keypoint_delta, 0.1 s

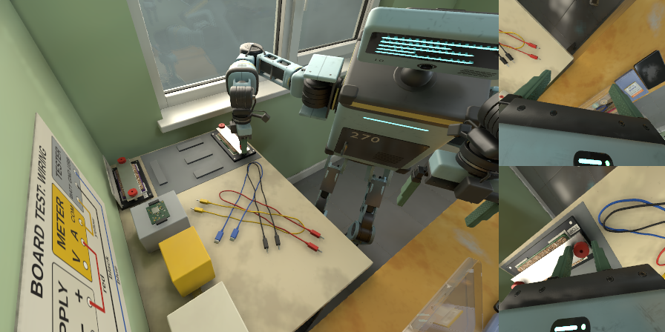R -26 555 694, 1 100 0, 19 0 -98, 35. L 371 372 265, 0 100 0, 91 0 -41, 110. Base. Camera 606, 0 69 72, 100 0 0

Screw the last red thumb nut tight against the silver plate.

R501500499473500489524500514 L500500500
